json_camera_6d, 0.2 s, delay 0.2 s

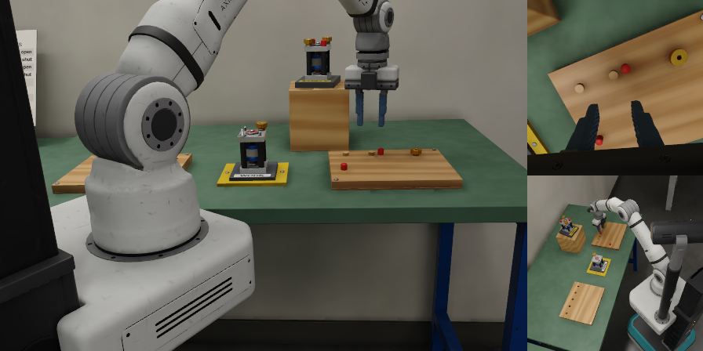R 242 -125 1168, 4 94 33, 93 8 -36, 36. Base. Camera 383, -4 -94 -33
{"arm": {"position": [0.242, -0.125, 1.168], "rotation": [0.363, -0.321, 0.875, 0.931, 0.080, -0.357], "gripper": 0.036}, "base": [0.000, 0.000, 0.000]}

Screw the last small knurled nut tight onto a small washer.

{"arm": {"position": [0.302, -0.108, 1.176], "rotation": [-0.262, -0.306, 0.915, 0.964, -0.130, 0.232], "gripper": 0.036}, "base": [0.000, 0.000, 0.000]}
